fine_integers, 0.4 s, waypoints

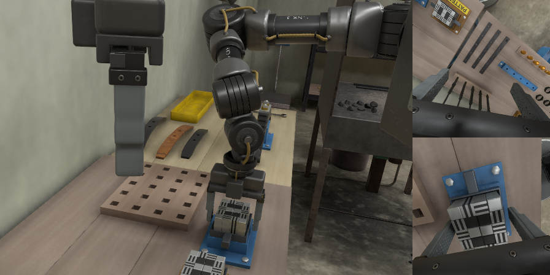R 398 -221 58, 0 0 -100, -92 39 0, 92. L 613 156 406, 0 0 -100, 0 100 0, 110. Base. Camera 608 494 537, -17 -91 -36, -98 16 8
39754,-22060,5765,-17403,26138,-69,9193,61349,15559,40607,-5,-31402,-6,11000,0,0,0

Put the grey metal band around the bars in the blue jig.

39756,-22177,12556,-17393,26135,-55,9193,61334,15577,40627,-4,-31407,-3,11000,8,0,-1
